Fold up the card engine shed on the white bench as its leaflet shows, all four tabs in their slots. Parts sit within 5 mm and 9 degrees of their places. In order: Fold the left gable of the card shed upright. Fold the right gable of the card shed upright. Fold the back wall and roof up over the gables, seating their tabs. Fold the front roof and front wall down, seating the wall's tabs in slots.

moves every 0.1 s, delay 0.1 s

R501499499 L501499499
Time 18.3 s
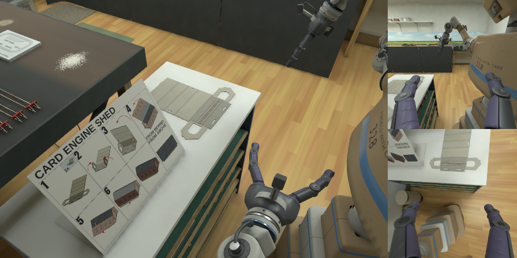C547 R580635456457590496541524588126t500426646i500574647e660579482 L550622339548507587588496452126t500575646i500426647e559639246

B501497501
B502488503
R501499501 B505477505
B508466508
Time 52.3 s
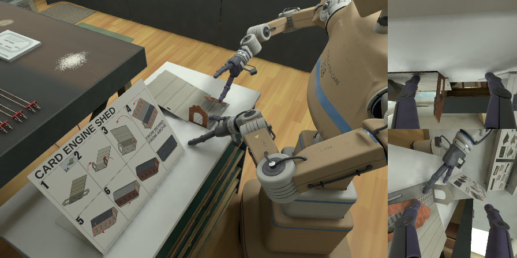C547 R522678467445531423482405475126t500427647i500574647e604655557 L507703438431559542449501414126t500574646i500426647e553650348

R498515494
R500509497
R500503499t500498499
Rt500496498
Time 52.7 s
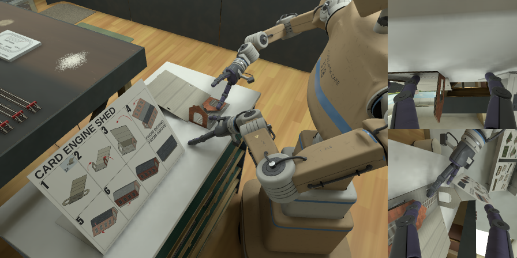C547 R521684464445531423482405475126t500429648i500574647e603659554 L507703438431559542449501414126t500574646i500426646e553650349

R500501498t500494497
Rt500493497 Li500502501
Rt500492497
Rt500491497
hold
Rt500490496
Li500502502
Rt500489495
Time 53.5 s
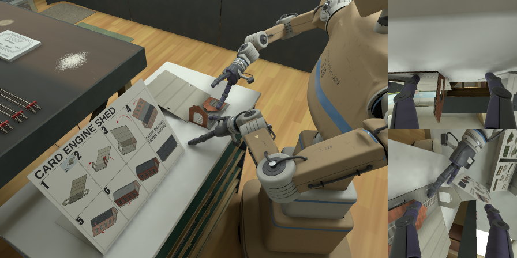C547 R521684464445531423482405475126t500429647i500574647e602659554 L507703438431559542449501414126t500574646i500426646e553651349

Rt500489495 Li500503502
Rt500488495 Li500503501
Rt500488495
Rt500488494
Rt500488494
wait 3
R501501500 Li500503500
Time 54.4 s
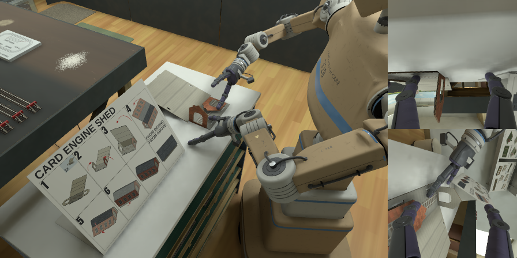C547 R521683464445531423482405475126t500427646i500574647e602659554 L507703438431559542449501414126t500574646i500426647e553651349

R503494502t500489496
R505485506t500490496
R509477512
R512473516t500499500
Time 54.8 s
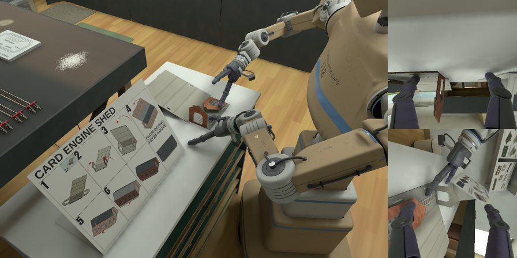C547 R522680466444531423481405475126t500418643i500574647e603658555 L507703438431559542449501414126t500574646i500426646e553651349

R514477520t500502501e512472519 Li500503502
R515482522t500505503
R514489520t500507503 Li500503502
R512494518
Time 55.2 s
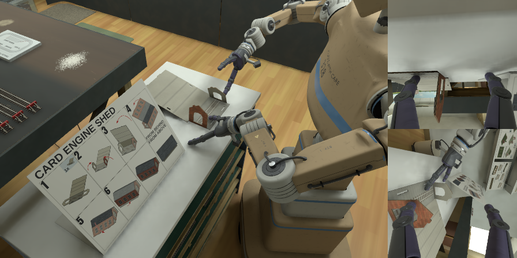C547 R527672474444531423481405475126t500420644i500574647e609646563 L507703438431559542449501414126t500574646i500426646e553651349

R510498515
R508501513501499500500
R501505513504497498500
R493508513507495495500
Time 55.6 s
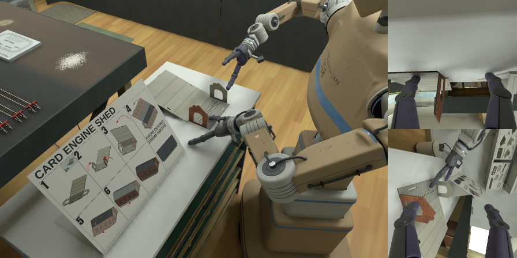C547 R531672481445532423481405474126t500425646i500574647e614639567 L507703438431559542449501414126t500574646i500426647e553651348

R488512506509494494500
R487515496509495494500
R486515487508497495500
R486513481506499496500
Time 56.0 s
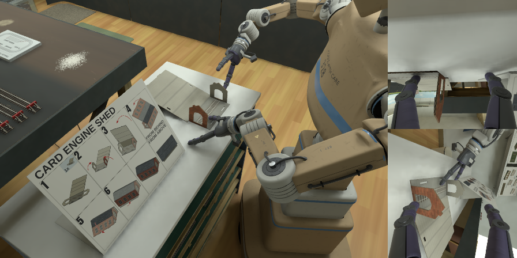C547 R526678483454545423477411462126t500425646i500574647e607641565 L507703438431559542449501414126t500574646i500426647e553651348

R486510477504500498500
R488508477
R492508483501500500500
R496509491
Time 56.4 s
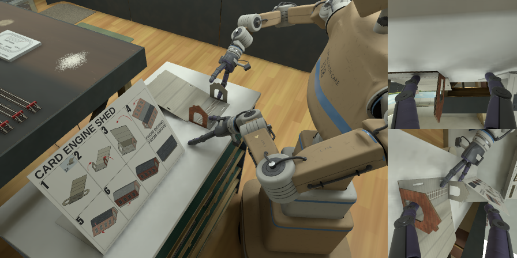C547 R520683474456549425474413458126t500425646i500574647e597648558 L507703438431559542449501414126t500574646i500426647e553651348

R499509496
R500506497
R501503498
R501502499 Li500503501
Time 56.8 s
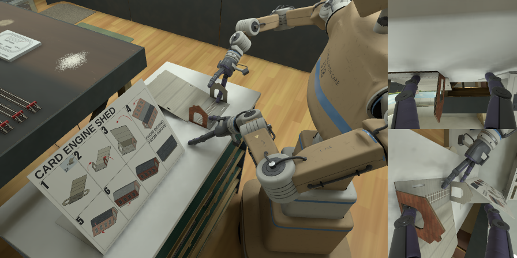C547 R519686472456550425475413457126t500425646i500574647e595651556 L507703438431559542449501414126t500574646i500426647e553651348

hold
hold
hold
Rt500497499 L501497498
L503492497t500495500i500507500
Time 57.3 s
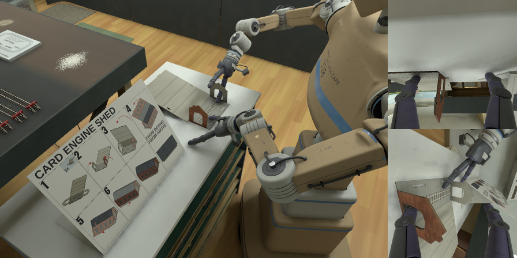C547 R519687472456550426474414457126t500427647i500574647e595651556 L507703438431559542449501414126t500574646i500426647e553651349

L515486491t500488500i500512500
Rt500496498 L529483486500501500500i500510499
L538482486500503500500t500493502i500509502
Rt500495498 L539482492500504500500t500501500i500502500
